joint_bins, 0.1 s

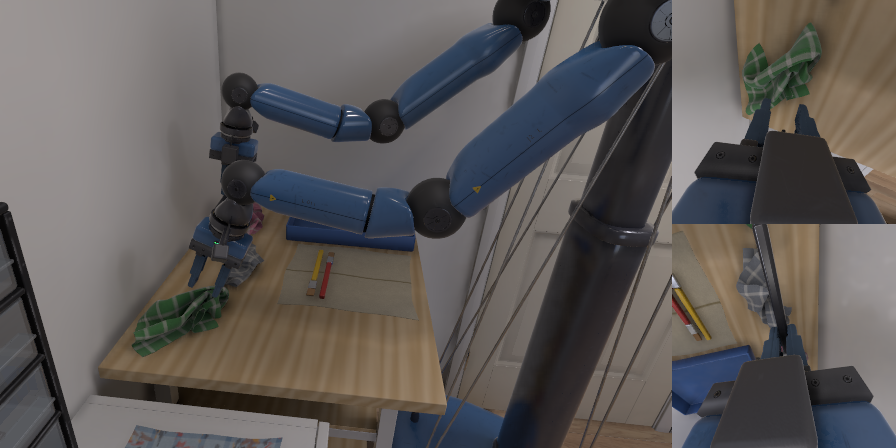R joints -9 44 63 -2 -99 -78, 695 -123 190, 14 -1 -99, 99 -5 14, 12. L joints -9 31 66 -3 -77 -87, 691 127 99, 35 -1 -94, -93 10 -35, 37. Torso joints 780. Base. Camera 480 828 583, -3 -90 -44, -100 0 6

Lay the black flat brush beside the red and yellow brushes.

126 119 139 128 125 131 23 128 128 128 128 128 128 100 128 128 128 128
